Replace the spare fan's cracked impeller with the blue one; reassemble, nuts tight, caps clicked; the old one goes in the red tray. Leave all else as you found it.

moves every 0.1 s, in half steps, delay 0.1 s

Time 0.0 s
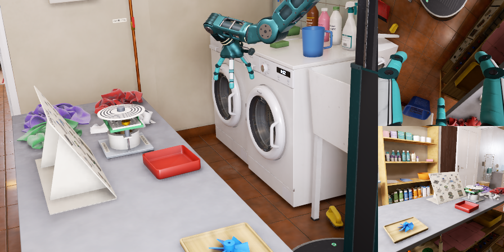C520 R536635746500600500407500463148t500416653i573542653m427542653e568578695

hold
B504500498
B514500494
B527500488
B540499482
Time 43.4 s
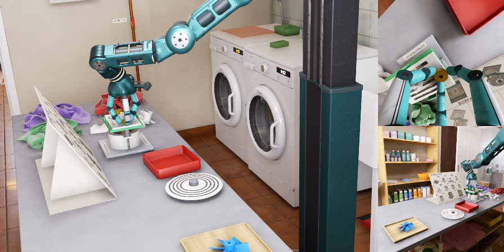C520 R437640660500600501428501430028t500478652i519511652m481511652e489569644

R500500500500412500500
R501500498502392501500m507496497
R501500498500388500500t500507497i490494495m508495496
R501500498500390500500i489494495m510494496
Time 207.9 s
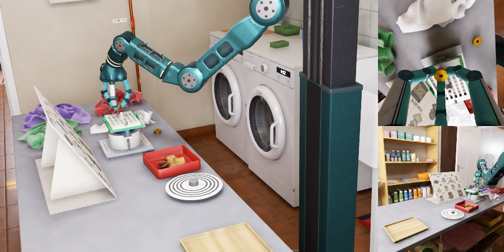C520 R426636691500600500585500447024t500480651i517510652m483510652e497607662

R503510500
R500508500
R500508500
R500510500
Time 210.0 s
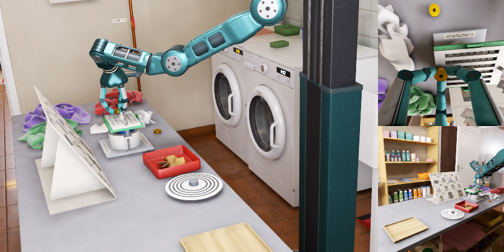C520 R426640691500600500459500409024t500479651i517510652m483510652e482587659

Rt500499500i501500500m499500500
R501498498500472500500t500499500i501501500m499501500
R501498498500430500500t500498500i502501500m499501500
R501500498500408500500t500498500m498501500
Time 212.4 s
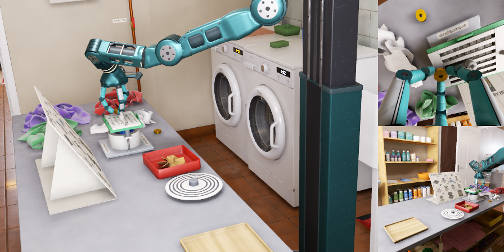C520 R426640691500600500447500415028t500477651i518510652m481511652e480583660

hold
hold
R500500500500472500500t500501500
R500500500500436500500
R501502498500412500500
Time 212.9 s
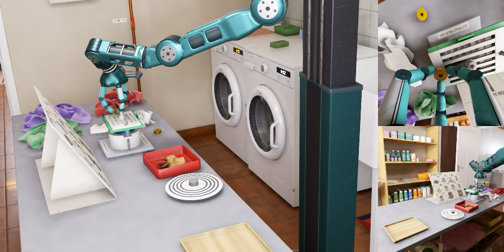C520 R426640691500600500460500408029t500476651i519511652m481511652e483590658

R501500498500400500500t500501500
R502500501500396500500
R502500501500396500500
R502502501500396500500t500499500m499500500
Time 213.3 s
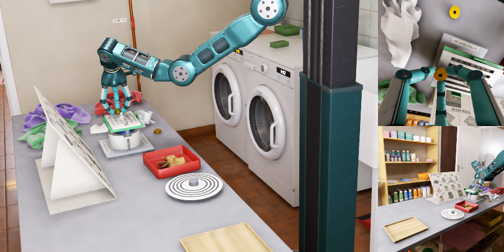C520 R426640690500600500533499406029t500477652i519511652m481511652e493604658

R502502501500396500500t500502499i495497498m504497498
R500500500502416501500t500507498i490494496m510494496
R500500500499456502500t500510497i487492494m513493495
R499500502499508502500t500507497i490494495m508495496
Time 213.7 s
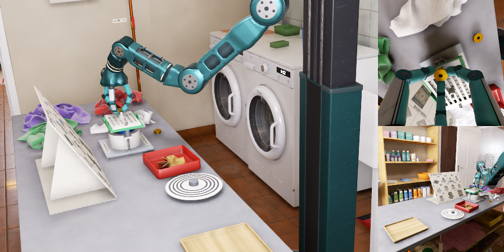C520 R426640690500600501585500447025t500478651i518510652m483510651e498608661

R500500500500560500500t500504498i492495496m506497497
R500500500500594500500t500505498m507496497
R500500500500604500500
R500500500500606500500t500507497i490494495m508496496
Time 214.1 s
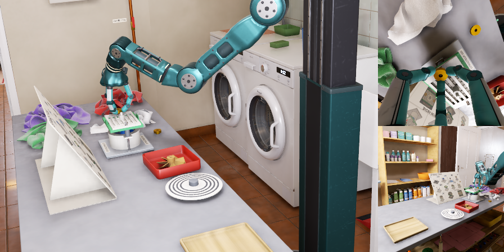C520 R426640690500600500550500414025t500478651i518510651m483510651e493604658

R500500500501606498500t500508497i489494495m509495496
R500500500501602498500m510494495
R500500500501596498500
R500500500500578500500t500504498i494496497m506497497
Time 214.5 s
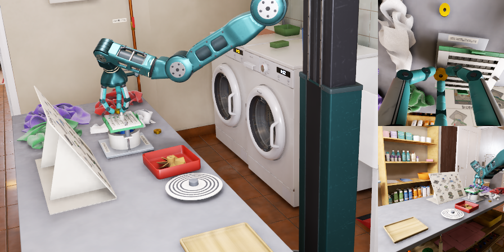C520 R426640691500600500475500403024t500478651i517510651m483510651e484590658

R502500501500546500500t500501500i499500500m501500500
R500500500500502500500t500499500i501500500m499501500
R500500500498454499500t500498500i501501500m499501500
R501500498498420499500
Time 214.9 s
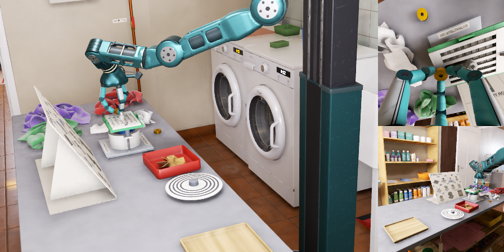C520 R426640691500600500456500410027t500477652i519511652m482510651e483588659

R501500498500402500500
R501500498502396501500t500501500
R502500501502396501500
R502500501500394500500t500498501i502501501m500500501
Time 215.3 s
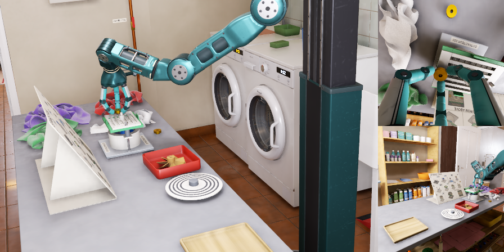C520 R426640690500600500527500404029t500476651i519511652m481511651e492603658

R502500501500394500500t500501500i498499499m501499500
R502500501499406502500t500505498i492495497m507496497
R500500503499444502500t500510496i487492494m512493494
R499500502500490500500
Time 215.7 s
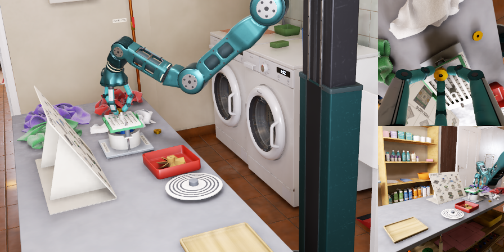C520 R426640691500600500584500446026t500477651i518510651m483510651e498608661

R500500500500546500500t500506498i491495496m509495496
R498500499500588500500t500503499i493496497m507496497
R498500499500604500500t500504499m508496497
R498500499500606500500t500505498i491495496m509495496
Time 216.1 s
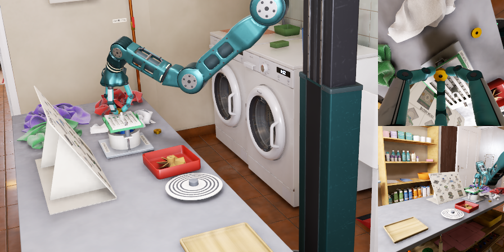C520 R426640691500600500556499417025t500478651i517510651m483510651e494605659

R498500499500606500500t500507497i490494495m510494495
R500500500501606498500i489494495m511494495
R500500500501600498500
R500500500501588498500t500505498i492496496m508495496
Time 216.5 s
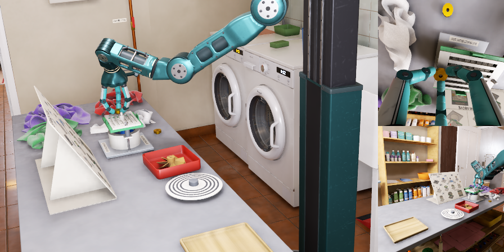C520 R426640691500600499481499402024t500479651i517510651m483510651e484592658

R500498500501556498500t500501499i498499499m502499499
R500498500501526498500t500499500i501500500m499500500
R502498501500510500500t500498500i501501500m499501500
Rt500499500
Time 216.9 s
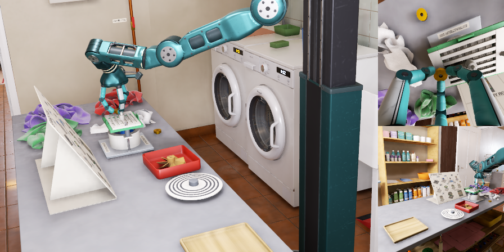C520 R426640691500600500447500415027t500477651i518511651m482510651e481583660

R500500500
Rt500501500
hold
hold
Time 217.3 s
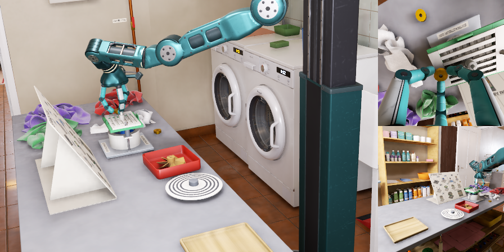C520 R426640691500600500447500415028t500477651i519511651m481511651e481583660

hold
hold
R498500499
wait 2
R498500499498494499500
R498500499498464499500
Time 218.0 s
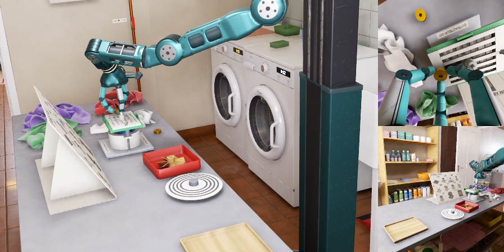C520 R426640691500600500447500415028t500477651i519511651m481511651e480583660

R500500500500430500500
R501502498502410501500
R501502498500400500500
R502500501500396500500
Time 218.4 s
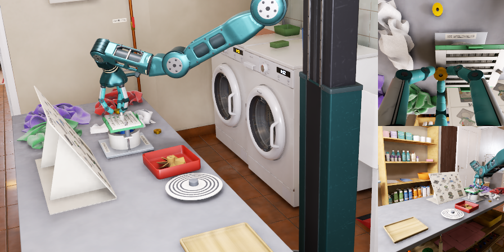C520 R425640690500600500498500400028t500477651i519511651m481511651e489599658

R502500501500396500500t500498501i502501501m498501501
R502500501500396500500i501500501m499501501
R502502501500396500500t500503499i495497498m504498498
R502500501500422503500t500508497i489494495m510494495
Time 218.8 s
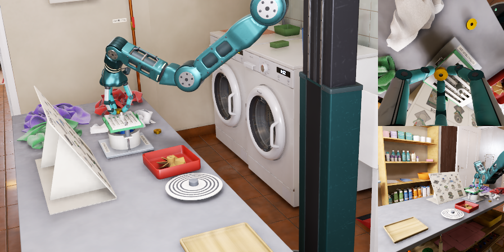C520 R426640690501600500570499429031t500475652i520512652m480511652e497607660

R502500501500466503500t500510496i486492493m513493494
R499500502500520500500t500507498i490494495m508496497
R499500502498570499500t500504499i493496497m505497498
R498500499500598500500i492495497m506496498
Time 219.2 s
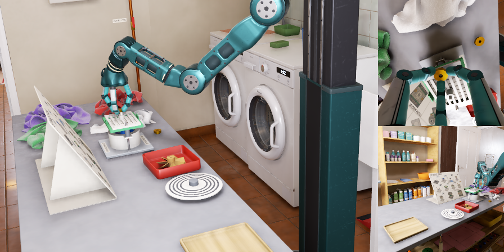C520 R426640690500600500577500436025t500479651i518510651m483510650e496607660

R498500499500606500500t500506498i491495496m508496497
R499500502500606500500t500507497i489494495m509495496
R499500502501606498500t500508496m509495495
R500500500501604498500
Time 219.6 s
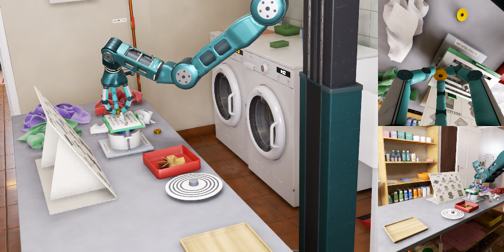C520 R426640690499600499510499401024t500479651i518510651m484509651e488598658

R500500500501598498500t500507497m509495496
R500500500501574498500t500503499i495497498m504498499
R502498501501540498500t500500501i501500500m500500501
R502498501500492500500t500499500m499501500
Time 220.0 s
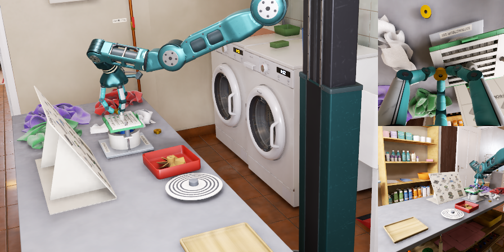C520 R425640691500600500450500413025t500478651i518510651m484510651e481584659

R500500500498444499500t500499500i501501500m499501500
R501502498498414499500
R501500498500402500500
R502500501502396501500
